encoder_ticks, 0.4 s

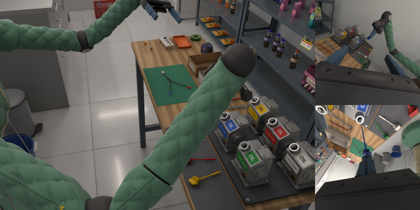R joints 65 38 -36 87 -84 100 91, 871 -235 1111, -2 62 -79, -73 -54 -41, 4. L joints 57 35 -29 105 -83 66 -2, 817 95 1218, 25 -92 -30, -88 -35 33, 110. Torso joints 629. Camera 537 -927 1630, 18 77 -62, 97 -23 0
2787,2475,1636,3035,1096,3190,3083,4,2697,2444,1720,3247,1100,2794,2024,110,629

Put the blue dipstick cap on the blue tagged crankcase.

2770,2464,1622,2994,1074,3163,3031,0,2697,2444,1719,3247,1100,2794,2024,110,629
